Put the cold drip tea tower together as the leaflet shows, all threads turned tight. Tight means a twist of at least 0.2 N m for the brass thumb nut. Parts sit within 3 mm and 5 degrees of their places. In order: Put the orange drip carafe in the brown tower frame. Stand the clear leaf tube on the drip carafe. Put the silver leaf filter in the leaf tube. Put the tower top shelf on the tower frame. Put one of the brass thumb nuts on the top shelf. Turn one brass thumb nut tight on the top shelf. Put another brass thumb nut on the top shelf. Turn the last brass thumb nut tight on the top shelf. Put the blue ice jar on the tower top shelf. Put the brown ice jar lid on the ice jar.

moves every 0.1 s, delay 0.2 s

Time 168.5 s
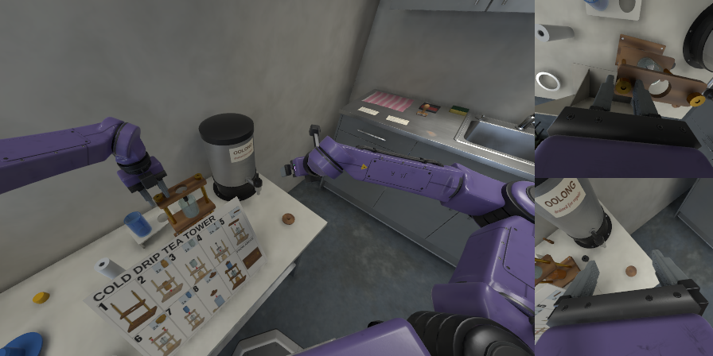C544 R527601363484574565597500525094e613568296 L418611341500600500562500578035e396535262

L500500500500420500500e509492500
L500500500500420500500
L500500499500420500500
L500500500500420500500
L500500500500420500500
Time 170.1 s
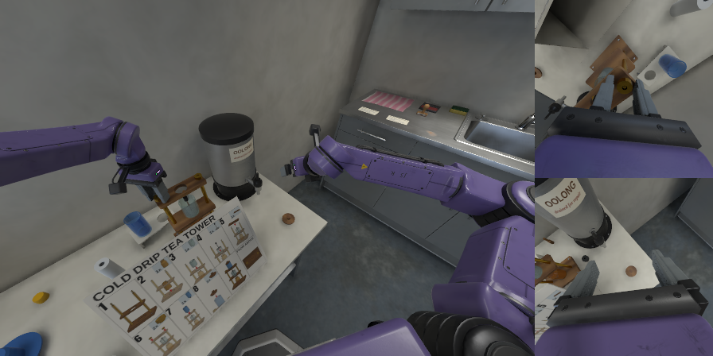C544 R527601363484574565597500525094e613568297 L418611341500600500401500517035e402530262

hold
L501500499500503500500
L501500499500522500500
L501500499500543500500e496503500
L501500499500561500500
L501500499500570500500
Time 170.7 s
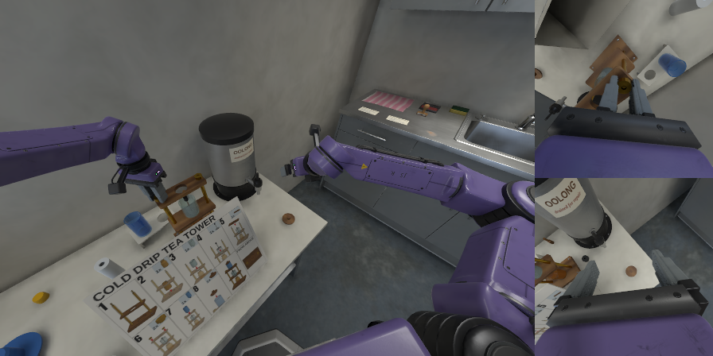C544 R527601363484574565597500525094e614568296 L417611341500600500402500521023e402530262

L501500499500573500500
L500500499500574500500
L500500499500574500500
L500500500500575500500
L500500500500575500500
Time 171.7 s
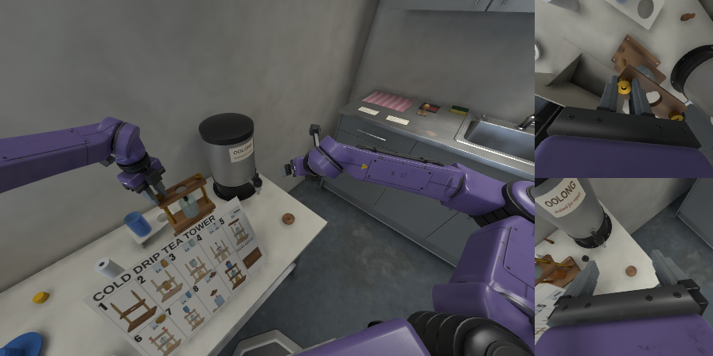C544 R527601363484574565597500525094e613568297 L417611341500600500545500589023e397535262

L500500500500575500500
L500500500500575500500
L501500501500575500500
L501500501500575500500
L501500501501575500500
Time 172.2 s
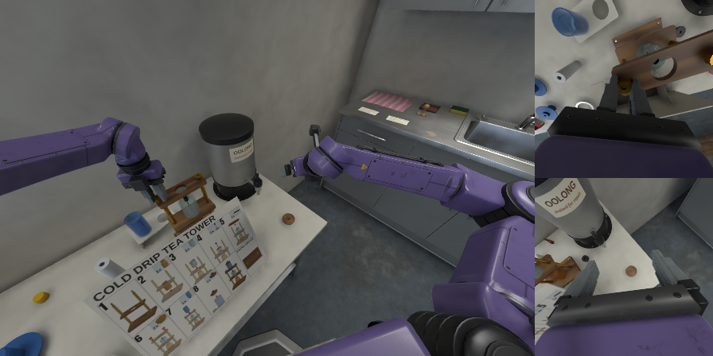C544 R527601363484574565597500525094e614568297 L417611340500600500599500512023e395537262

L501500501501571500500
L501500500501554500500
hold
L501500500500516500500
hold
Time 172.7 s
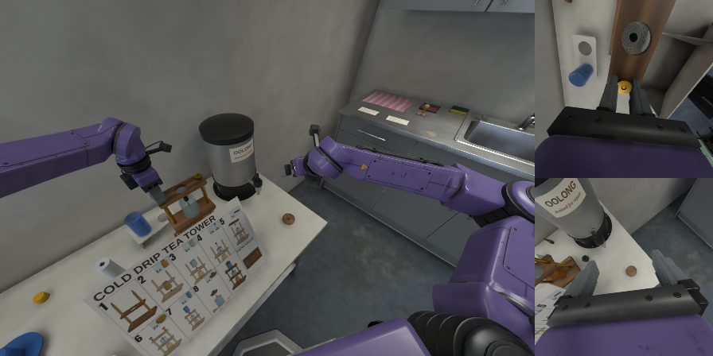C544 R527601363484574565597500525094e614568297 L417611341500600500570500429024e394538262

hold
hold
hold
L500500500500501500512
hold
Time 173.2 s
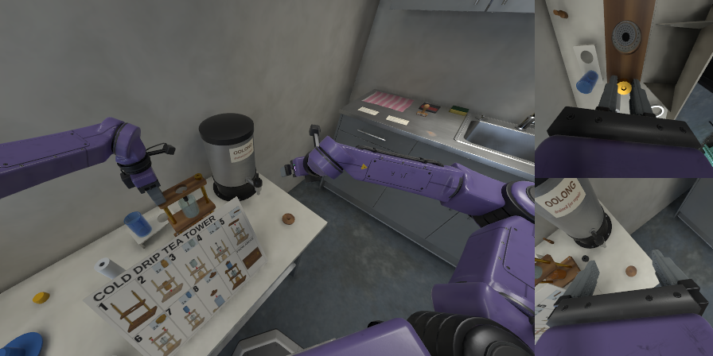C544 R527601363484574565597500525094e613568297 L417611341500600500560500420024e393539262

hold
hold
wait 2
L500488499
L498476500500499499500
L492469500502494498500
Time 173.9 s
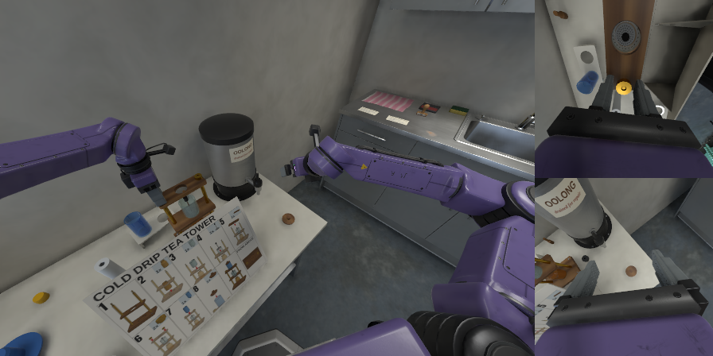C544 R527601363484574565597500525094e613568297 L417611341500600500559500420036e393539262

L485469499504488496504
L477477499506483494500
L471485498508479492511e481501475
L467495498509477492500
L466502497510476492512
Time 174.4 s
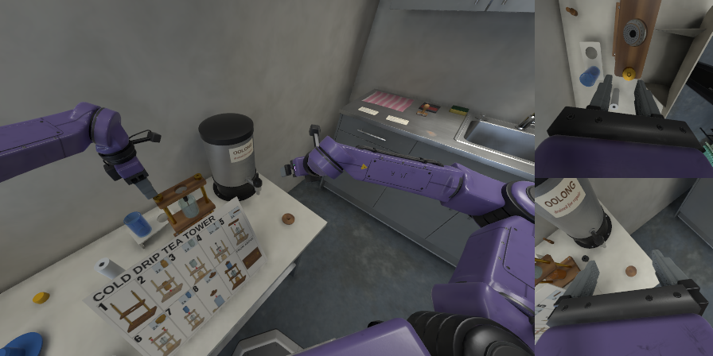C544 R527601363483574565597500525094e613568297 L413601341504600504568501427051e391537258

L466507496511476493500
L466511496511476494510
L467516496511476495500
L470520498512477496500
L473525499512477497500
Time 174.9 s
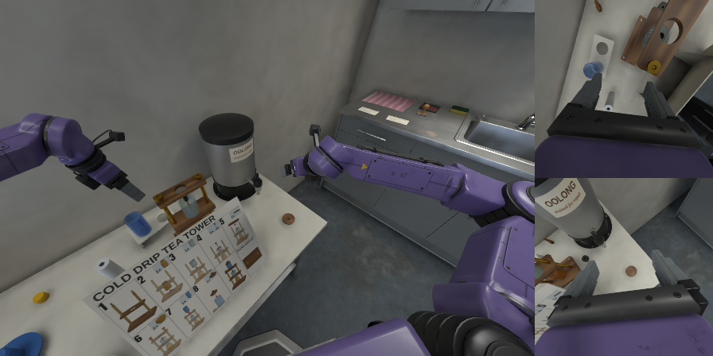C544 R527601363483574565597500525094e613568297 L400602340510597520588501452073e382540247

L477529501513477498500
L480533501513476499500
L482536502513476499500
L483537502513476500500
L483538503513477500500
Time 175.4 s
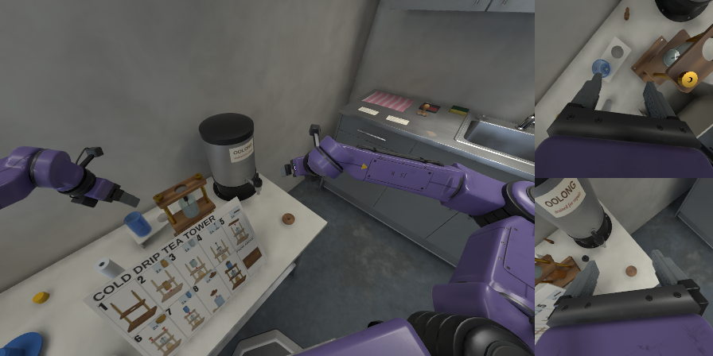C544 R527601363484574565597500525094e613568297 L390613340504593538598503481073e375547238

L483538503513477500500
L483538502514477500500
L483538502514476500500
L483537501514476501500
L483537501513477501500
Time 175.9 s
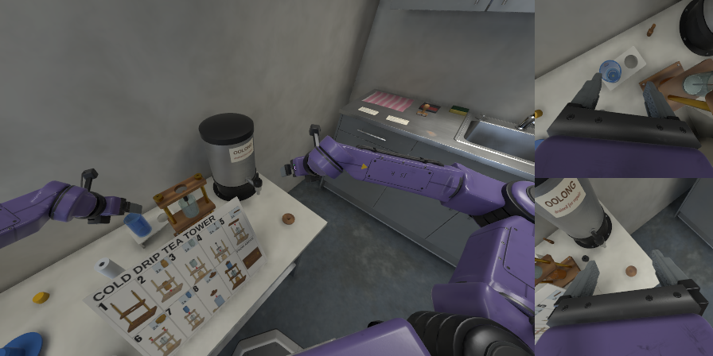C544 R527601363484574565597500525094e613568297 L384627341490585552599504513073e372553235

L484534501512479501500
L489525501509484500500
hold
hold
hold
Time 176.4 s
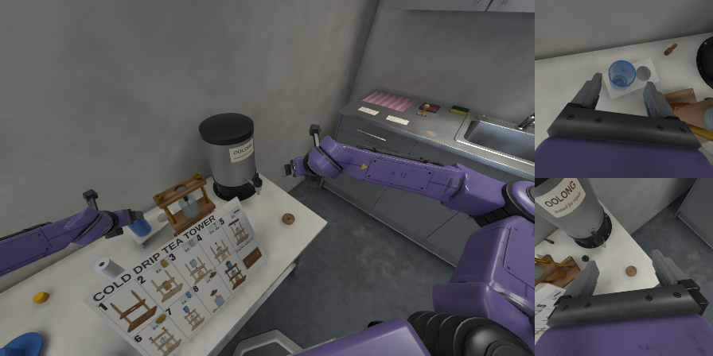C544 R527601363484574565597500525094e613568296 L378640341474576559592500539073e371558237

hold
hold
L497509504
L495518509
L492530515
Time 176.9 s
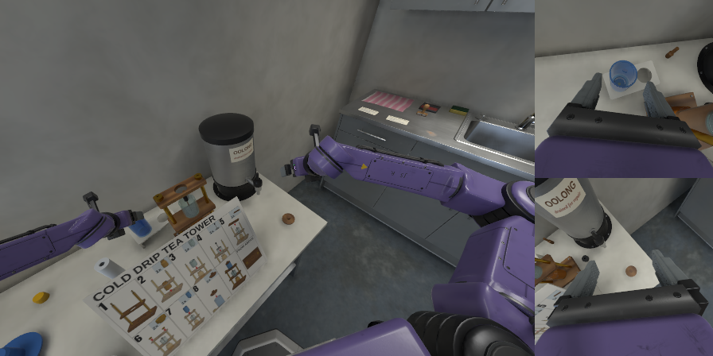C544 R527601363484574565597500525094e613568297 L377640341473576560591500542073e371559238

L490537520
L490538520
L491534519
L493528515
L495522512
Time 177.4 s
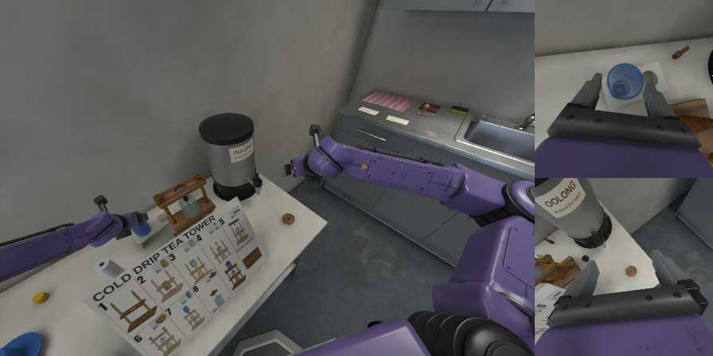C544 R527601363484574565597500525094e613568296 L374652347473576559591500542073e373563246

L497515508
hold
hold
L500500501500500500460
L500500500500500500460
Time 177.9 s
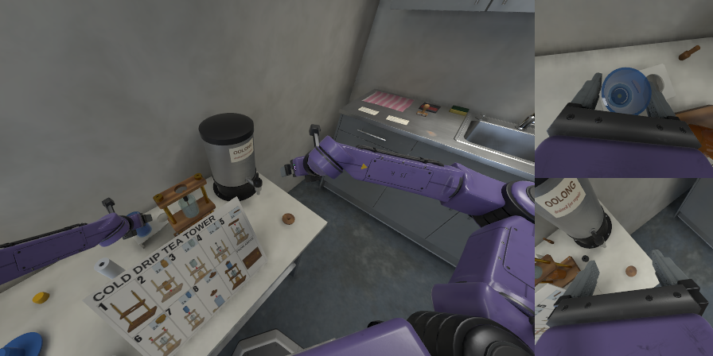C544 R527601363484574565597500525094e613568296 L373659351473576559591500542073e375567252

L500500500500500500460
L500500500500500500490
L500500500500500500490
L500500500500500500490
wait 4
L500486500
L500472500
L500454501
L502442500
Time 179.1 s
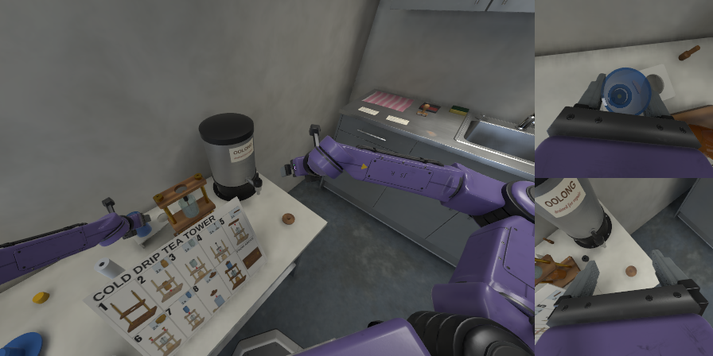C544 R527601363484574565597500525094e614568296 L373658351473576559591500542061e375567252

L503432502
L505425503
L506422505
L506420506
L506419506
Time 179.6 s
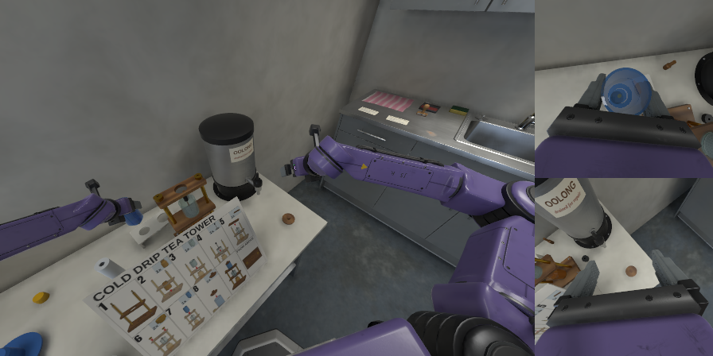C544 R527601363484574565597500525094e613568297 L373635352473576560591500542061e374557246

L507419506
L507419505
L507419505
L508419505
L512420504
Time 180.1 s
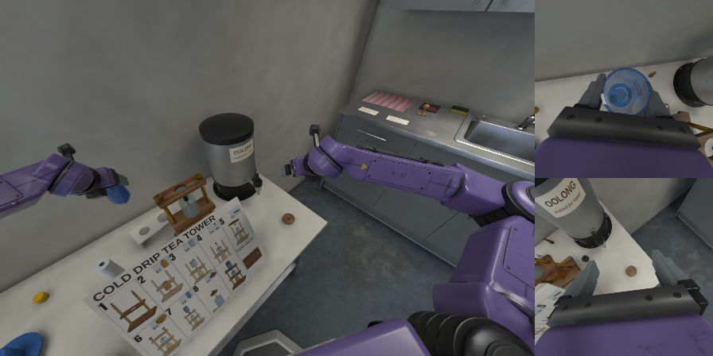C544 R527601363484574565597500525094e613568297 L376605354473576560591500542061e376547241

L522424499
L534431494
L548444487
L560457481
L568473476500501500500
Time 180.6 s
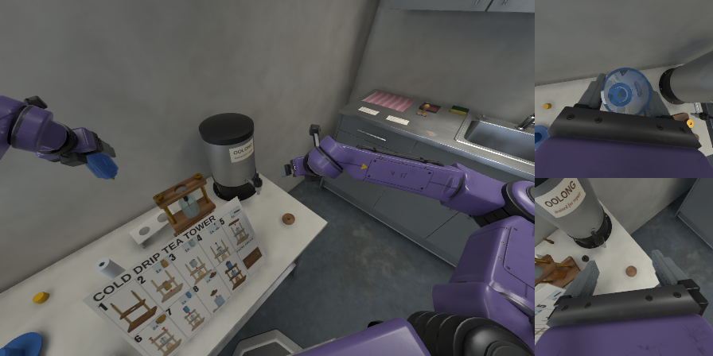C544 R527601363484574565597500525094e614568296 L383577354473576560591500542061e381537239

L572485472
L572497469
L571507467
L569517466
L567526466e508493505
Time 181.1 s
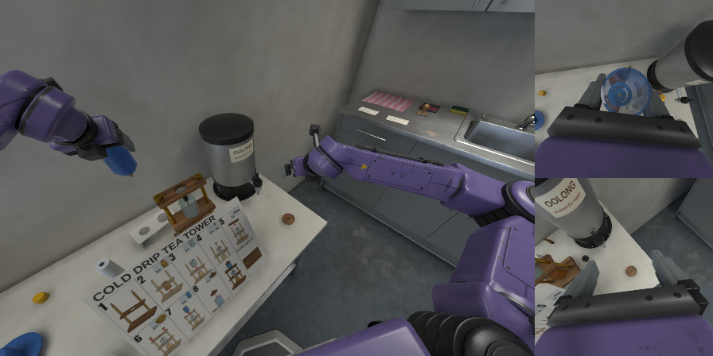C544 R527601363484574565597500525094e613568297 L408568345473575560591500541061e386528236

L564532465e509494509
L560536466e510494513
L552533470e513493513
L543528475
L528519483
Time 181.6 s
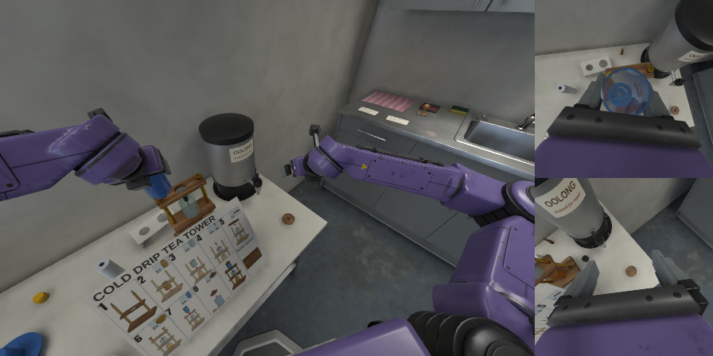C544 R527601363484574565597500525094e613568296 L432578332473575560591500541061e390525237

L515511490
hold
hold
hold
hold
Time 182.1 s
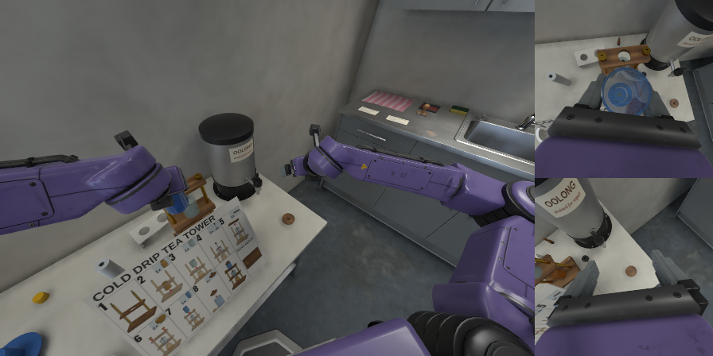C544 R527601363484574565597500525094e613568297 L441584327473576560591500541061e394523240

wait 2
L495501512500501500500
L489503524499502500500
L483505538499503500500
L479506547499504499500
L477507552499504499500
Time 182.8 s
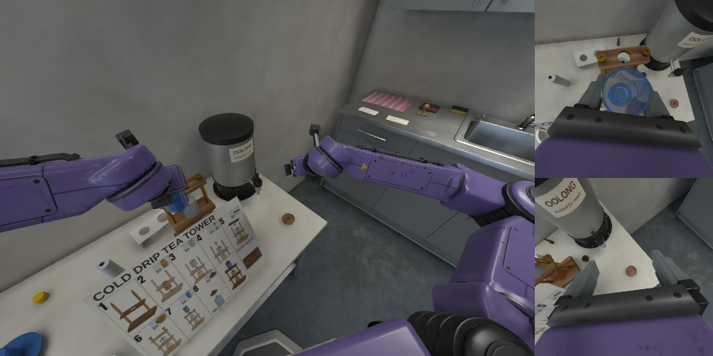C544 R527601363484574565597500525094e613568297 L440585329474576560592500540061e394523242

L476507553499504499500
L477506550499504499500
L480507544499504499500
L485510532
L491515520
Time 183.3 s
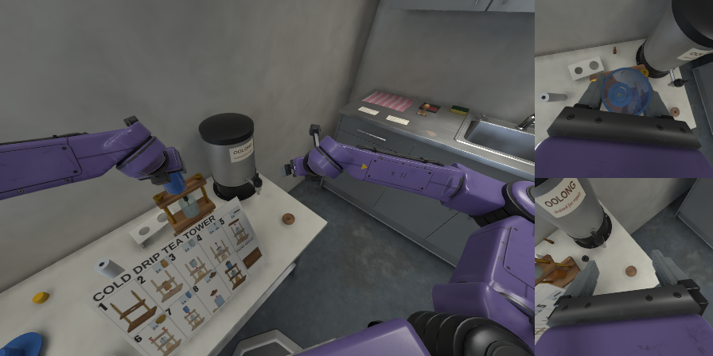C544 R527601363484574565597500525094e613568296 L432587348478578559593500536061e394528250

L496519510
L499521503
L499519501500497500500
L499516499500494500500
L499513499500492500500
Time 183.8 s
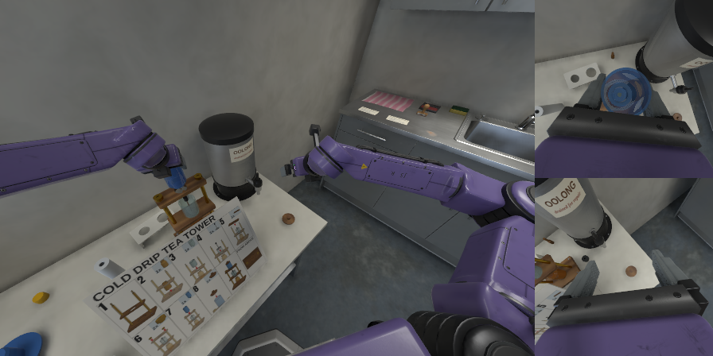C544 R527601363484574565597500525094e613568296 L428593356480578559594499533061e394532256

L499511499500491500500
L499511499500490500500
L499512499500491500500
L500509499500493500500
hold
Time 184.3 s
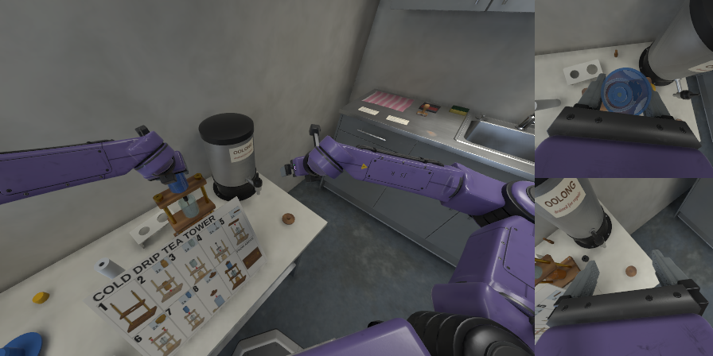C544 R527601363484574565597500525094e613568296 L428599356474578557591499542061e396533259

hold
hold
L500501500
hold
L500501500500500500510
hold
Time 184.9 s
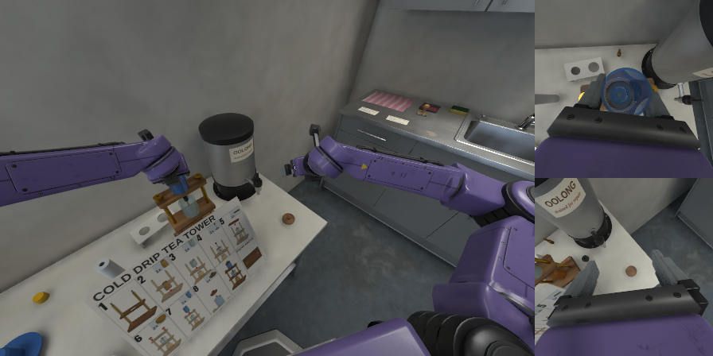C544 R527601363484574565597500525094e613568297 L428601356471578555588499548061e397533260

hold
hold
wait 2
L504490492
L508479484
L514466474
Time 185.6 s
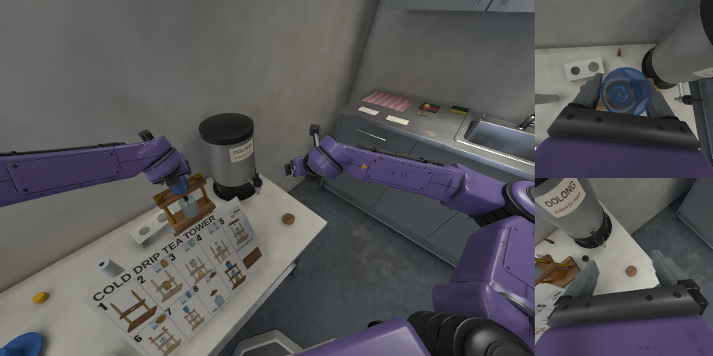C544 R527601363484574565597500525094e613568297 L428601356471578555588499548071e397533261

L517456469500500500508
L516447472
L511439480500500500509
L506432489
L503428495499499500505
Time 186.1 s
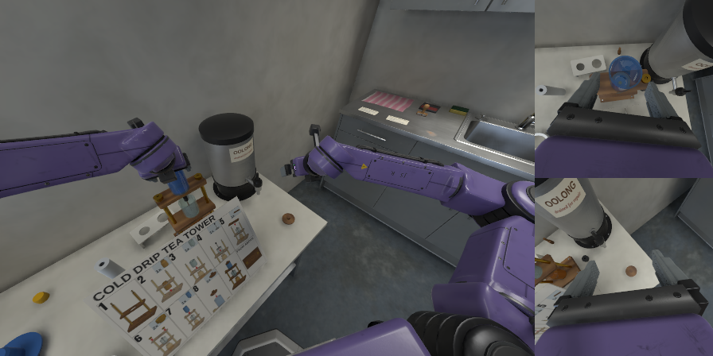C544 R527601363484574565597500525094e613568297 L432587347471578556588499547088e397527254

L502433498
L501444498
L501462499500500500500
hold
hold
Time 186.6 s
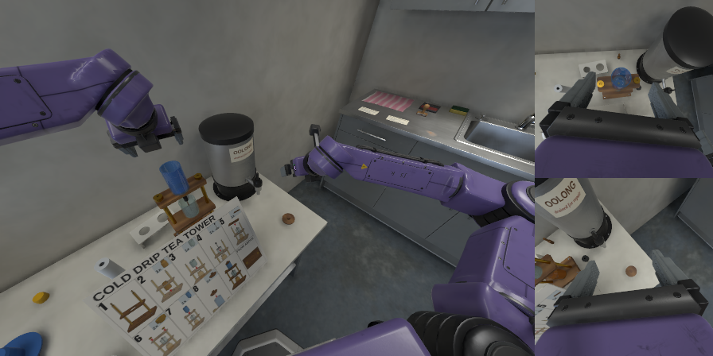C544 R527601363484574565597500525094e613568297 L434562345470578555588499548093e400521247

hold
hold
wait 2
L494501501501499500500
L477503506503496501500e495501496
L452507511506491503500e489504493
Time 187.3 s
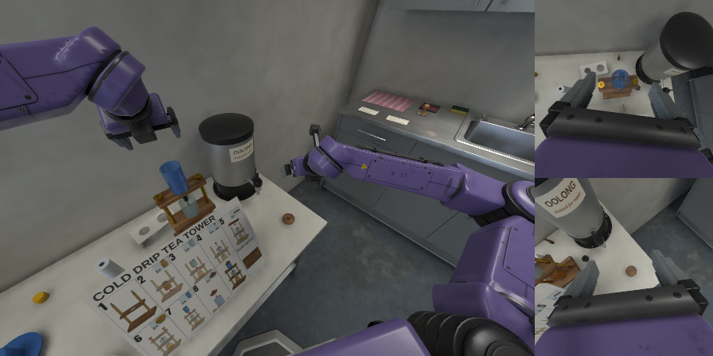C544 R527601363484574565597500525094e613568297 L434559345470578555588499548093e401520246

L422513515509486505500e481509489
L393521515512482506500e473515485
L369532510513480508500e466521481
L352545499514479509500e461527477
L346561485512480511500e459533473
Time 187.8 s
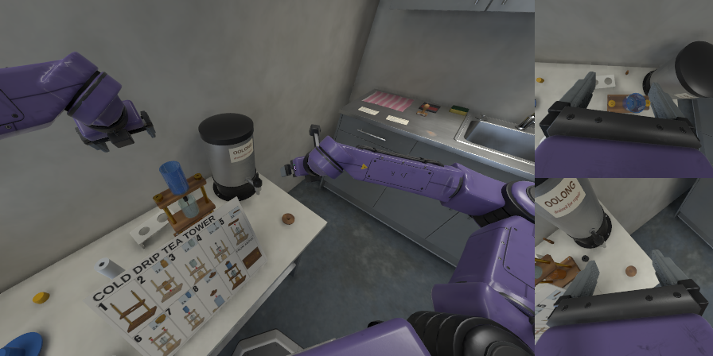C544 R527601363483574565597500525094e613568296 L410563350459571557580498560093e396522244

L350579469509482510500e458538470
L363596455506486509500e460543468
L383609444502490506500e463546467
L409619436499495504500e468547467
L436621433496499500500e473546469
